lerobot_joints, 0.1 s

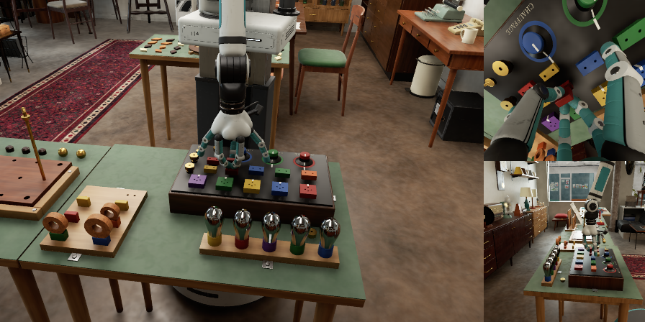R joints -23 43 118 1 20 12, 460 169 110, -2 0 -100, 99 16 -2, 8, tips 0 -13 146, 89 -29 145, 7 10 146, -7 10 146, -89 -29 146. Torso joints 812. Base. Camera 1265 424 633, -82 -23 -53, -29 96 3
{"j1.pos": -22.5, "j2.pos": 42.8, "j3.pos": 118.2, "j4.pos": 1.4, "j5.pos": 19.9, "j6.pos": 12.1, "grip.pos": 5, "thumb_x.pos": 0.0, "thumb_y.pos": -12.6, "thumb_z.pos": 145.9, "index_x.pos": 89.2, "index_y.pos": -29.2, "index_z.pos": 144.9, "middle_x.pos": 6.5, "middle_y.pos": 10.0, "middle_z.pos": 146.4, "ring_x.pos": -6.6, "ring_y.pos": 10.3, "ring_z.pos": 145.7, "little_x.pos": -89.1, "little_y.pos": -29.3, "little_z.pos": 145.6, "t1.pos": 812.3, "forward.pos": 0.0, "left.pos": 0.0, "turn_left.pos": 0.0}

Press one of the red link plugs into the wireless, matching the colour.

{"j1.pos": -22.5, "j2.pos": 42.8, "j3.pos": 118.2, "j4.pos": 1.4, "j5.pos": 19.8, "j6.pos": 12.1, "grip.pos": 0, "thumb_x.pos": 0.0, "thumb_y.pos": 9.9, "thumb_z.pos": 130.5, "index_x.pos": 89.2, "index_y.pos": -29.3, "index_z.pos": 144.8, "middle_x.pos": -2.5, "middle_y.pos": -11.0, "middle_z.pos": 131.4, "ring_x.pos": 1.4, "ring_y.pos": -7.7, "ring_z.pos": 132.7, "little_x.pos": -89.1, "little_y.pos": -29.3, "little_z.pos": 144.6, "t1.pos": 812.3, "forward.pos": 0.0, "left.pos": 0.0, "turn_left.pos": 0.0}
